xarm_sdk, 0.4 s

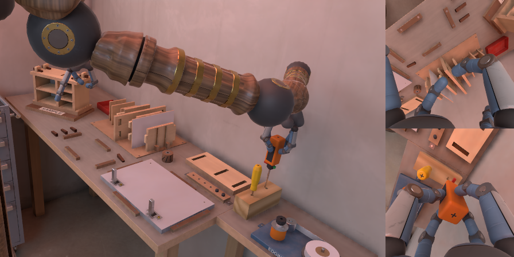R 851 -252 252, 3 8 -100, 97 -25 1, 34, tips 0 -25 176, 31 -4 178, 7 28 178, -23 5 176. L 499 532 292, 26 18 -95, -27 96 10, 18, tips 0 19 163, 146 0 158, 0 -19 163, -145 0 159. Base. Camera -194 -890 822, 63 66 -41, 75 -66 10
right.set_servo_cartesian([850.7, -252.1, 252.0, 179.5, -5.2, 75.4])
right.set_gripper_position(147)
right.move_thumb(0.0, -25.0, 176.3)
right.move_index(30.5, -3.5, 178.0)
right.move_middle(7.0, 28.3, 177.9)
right.move_ring(-22.6, 4.9, 176.3)
left.set_servo_cartesian([499.3, 531.6, 292.0, 173.7, 17.1, -166.0])
left.set_gripper_position(80)
left.move_thumb(0.0, 18.8, 163.1)
left.move_index(145.9, 0.0, 157.5)
left.move_middle(0.4, -19.1, 163.1)
left.move_ring(-144.8, 0.1, 158.8)
base.move(0.0, 0.0, 0.0)

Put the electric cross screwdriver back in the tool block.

right.set_servo_cartesian([848.6, -251.9, 216.5, 179.5, -5.1, 75.4])
right.set_gripper_position(78)
right.move_thumb(0.0, 13.1, 147.2)
right.move_index(-27.4, 0.3, 129.0)
right.move_middle(0.5, -28.7, 127.9)
right.move_ring(28.6, 0.2, 129.2)
left.set_servo_cartesian([497.6, 531.9, 292.3, 173.9, 17.2, -165.9])
left.move_thumb(0.0, 18.9, 163.1)
left.move_index(145.8, 0.0, 157.6)
left.move_middle(0.4, -19.2, 163.1)
left.move_ring(-146.4, 0.1, 157.9)
base.move(0.0, -0.1, 0.0)
